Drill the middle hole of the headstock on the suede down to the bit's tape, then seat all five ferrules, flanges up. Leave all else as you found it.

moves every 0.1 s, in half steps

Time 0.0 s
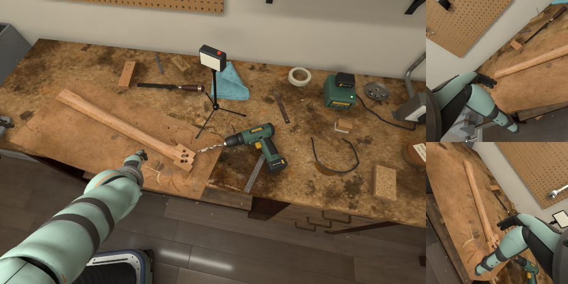C563 R442640299500600500488500599081t513490603i518589604m503590605e446543226 L345629321500600500512500401081t513510603i518411604m503410605e279568272

R497496496 L497496496
L497498496
L501500494496498495500
L507504488491496488500e495506502
L511508481487494479500e492506502
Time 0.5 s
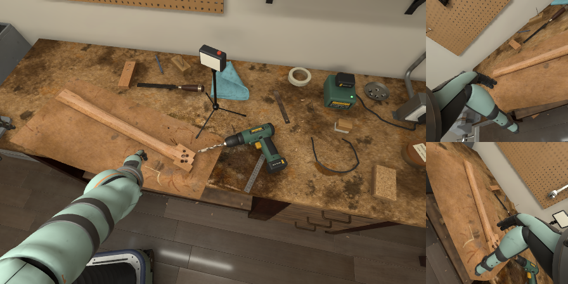C563 R442640299500600500488500599081t513490603i518589604m503590605e446543226 L346630320504600496513496401081t513510603i518411604m503410605e278569272

L516510472479490472500e486506501
L521508466472486464500e480512503
L529504461465482455500e479516504
L533496457458476449500e475518504
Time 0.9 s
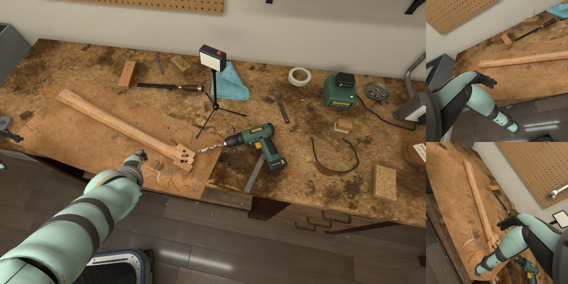C563 R442640299500600500488500599081t513490603i518589604m503590605e446543226 L352632314527594482518476405081t513510603i518411604m503410605e274571273

L540484454453470441500e470522504
L541472456447464436500e462524502
L541454463438458431500e462528502
L537436475430450429500e462526499
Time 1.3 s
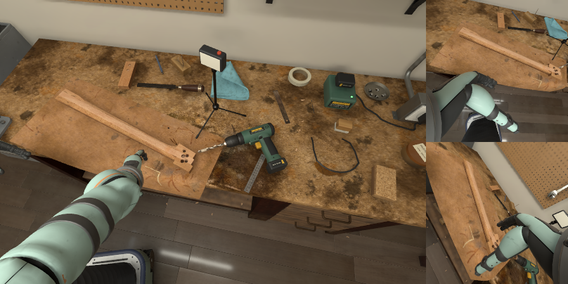C563 R442640299500600500488500599081t513490603i518589604m503590605e446543226 L364625303577553464518429432081t513510603i518411604m503410605e266575273

L529420489422444426500e456530496
L516408509414440424500e454534497
L495402534408434423500e451534493
L473406556401430424500e450536490
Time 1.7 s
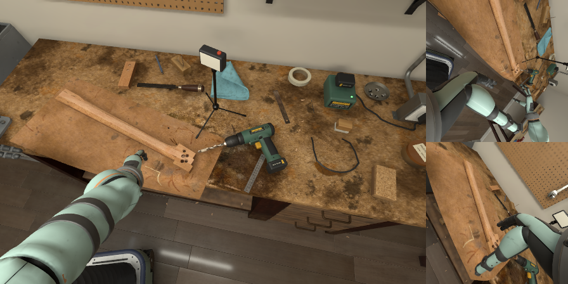C563 R442640299500600500488500599081t513490603i518589604m503590605e446543226 L369604307599486496485402491081t513510603i518411604m503410605e257581271

L449414575396430423500e448536487
L427434590392430426500e451532484
R499498497 L405462596389430428500
L391488592389432428500
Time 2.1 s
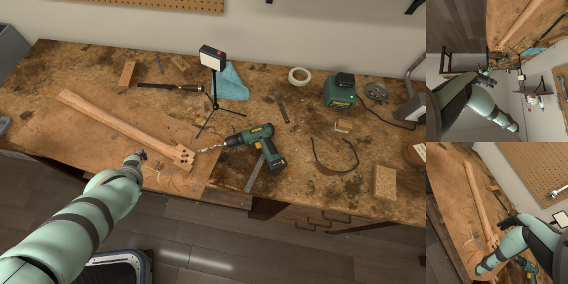C563 R442640300500600500488500599081t513490603i518589604m503590605e447543226 L352589328564464568428441536081t513510603i518411604m503410605e246586268

L381522582388434430500
L376546566389436433500e455528475
L379566544390436438500e457532474
L385580521394440443500e460528473
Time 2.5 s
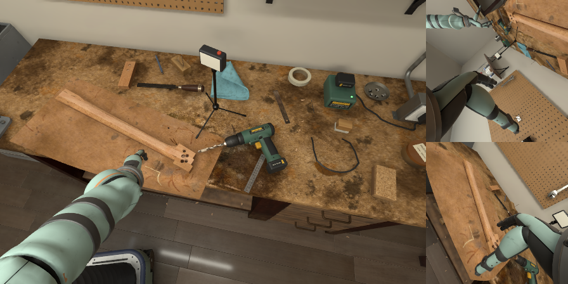C563 R442640300500600500488500599081t513490603i518589604m503590605e447543226 L324601344513520597401512511081t513510603i518411604m503410605e236593262

L395586499401442447500e465522476
L405580481406444452500e468516475
L416570466413448456500e471512474
L430556456421452460500e472506473
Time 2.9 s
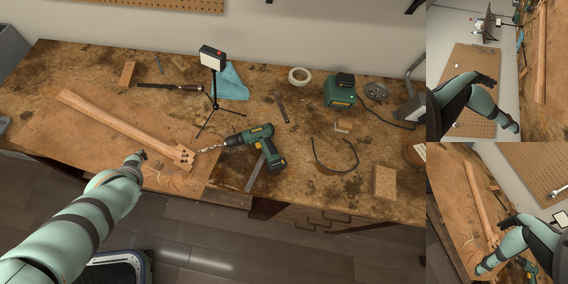C563 R442640300500600500488500599081t513490603i518589604m503590605e447544226 L303621340498579561420535452081t513510603i518411604m503410605e228597256

L442550449427456466500e478506478
L453540444435462473500e479506479
L464532445444468478500e485504485
L469518453452470483500e487500486
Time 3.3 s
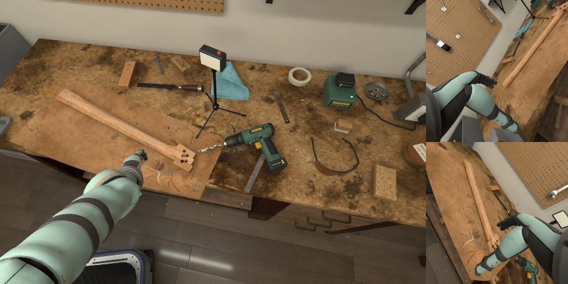C563 R442640299500600500488500599081t513490603i518589604m503590605e447544226 L292631327507598517447518417081t513510603i518411604m503410605e223598251

L470504463460472485500e489500487
L475492475470478488500e493496492
L482492483482484492500e496496495
L490494490490490497500e496500495
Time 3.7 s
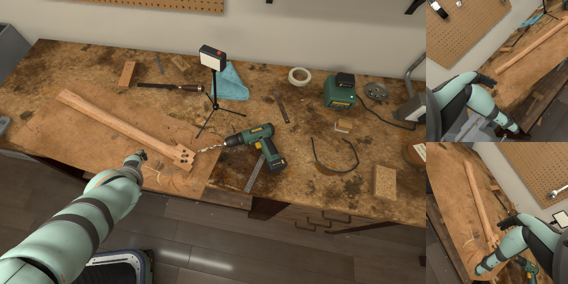C563 R442640299500600500488500599081t513490603i518589604m503590605e447544226 L287632321516599496463502407081t513510603i518411604m503410605e221598248

L495496493
L499496497498500499500
hold
hold
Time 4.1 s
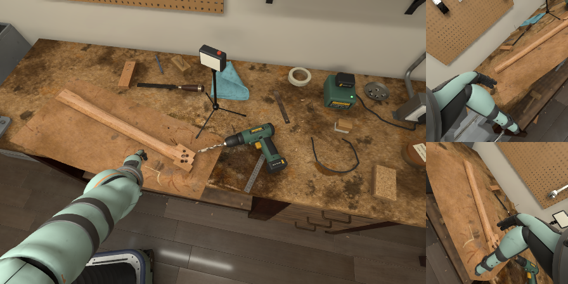C563 R442640299500600500488500599081t513490603i518589604m503590605e447544226 L287631320516598493465500406081t513510603i518411604m503410605e221598248

hold
hold
L498496495
L498494495
hold
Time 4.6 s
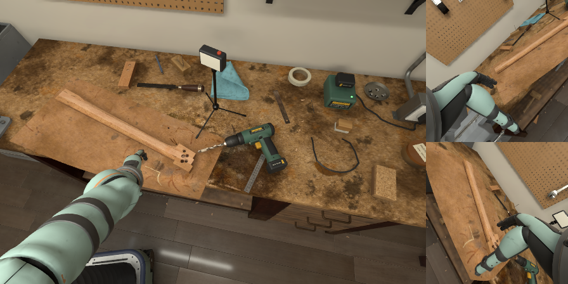C563 R442640299500600500488500599081t513490603i518589604m503590605e447544226 L287631320516598494465500406081t513510603i518411604m503410605e220597248

hold
hold
B500499500
B500494499
B501486498
